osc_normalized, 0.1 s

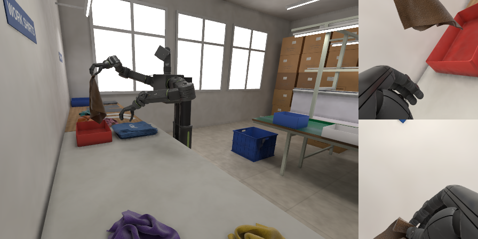R 611 -61 510, 48 13 -87, 84 23 49, 0, tips 15 37 103, 17 49 106, 3 47 105, -10 41 103, -24 43 92. L 453 202 222, 18 -11 -98, -85 49 -21, 40, tips 13 -13 104, 18 -66 105, 3 -66 105, -11 -66 102, -23 -68 92. Base. Camera 711 1370 514, -48 -84 -24, -87 49 3

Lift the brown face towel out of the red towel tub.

[0.000, 0.000, 0.000, 0.000, 0.000, 0.000, 1.00, 0.000, 0.000, 0.000, 0.000, 0.000, 0.000, 0.000, 0.000, 0.000, 0.000, 0.000, 0.000, 0.000, 0.000, 0.000, 0.000, 0.000, 0.000, 0.000, 0.000, 0.000, 0.00, 0.000, 0.000, 0.000, 0.000, 0.000, 0.000, 0.000, 0.000, 0.000, 0.000, 0.000, 0.000, 0.000, 0.000, 0.000, 0.000, 0.000, 0.000]
